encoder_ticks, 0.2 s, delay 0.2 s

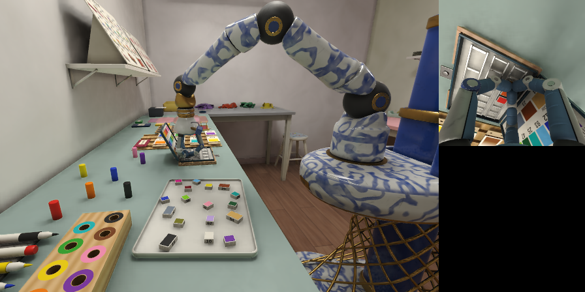R joints -3 49 -29 81 26 56 -35, 589 -141 18, 1 0 -100, 100 5 1, 2, tips 0 -9 132, 8 4 132, -8 5 132. Torso joints 449. Base. Camera 503 592 277, -4 -96 -29, -100 4 0
2016,2611,1724,2972,2347,2681,1650,2,0,-9,132,8,4,132,-8,5,132,449,0,0,2048

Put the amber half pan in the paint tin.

1972,2566,1717,3000,2328,2697,1682,36,0,-25,133,21,12,133,-21,12,133,449,0,0,2048
